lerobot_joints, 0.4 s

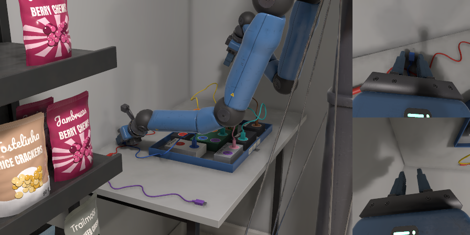R joints 28 7 132 0 -108 -34, 460 -422 1045, 45 -25 -85, -3 96 -29, 32. L joints 0 13 69 37 -38 132, 666 127 820, 71 -38 -59, -47 -88 0, 33. Torso joints 712. Base. Camera -293 1459 1468, 45 -83 -33, -88 -48 -1
{"right_j1.pos": 28.5, "right_j2.pos": 7.0, "right_j3.pos": 132.2, "right_j4.pos": -0.2, "right_j5.pos": -107.9, "right_j6.pos": -34.3, "right_grip.pos": 34, "left_j1.pos": -0.5, "left_j2.pos": 12.9, "left_j3.pos": 69.4, "left_j4.pos": 37.5, "left_j5.pos": -37.8, "left_j6.pos": 131.9, "left_grip.pos": 35, "t1.pos": 711.9, "forward.pos": 0.0, "left.pos": 0.0, "turn_left.pos": 0.0}

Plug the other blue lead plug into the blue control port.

{"right_j1.pos": 28.5, "right_j2.pos": 7.0, "right_j3.pos": 132.2, "right_j4.pos": -0.2, "right_j5.pos": -107.9, "right_j6.pos": -34.3, "right_grip.pos": 34, "left_j1.pos": -0.9, "left_j2.pos": 12.7, "left_j3.pos": 69.4, "left_j4.pos": 36.7, "left_j5.pos": -37.0, "left_j6.pos": 132.9, "left_grip.pos": 35, "t1.pos": 711.8, "forward.pos": 0.0, "left.pos": -0.1, "turn_left.pos": 0.0}
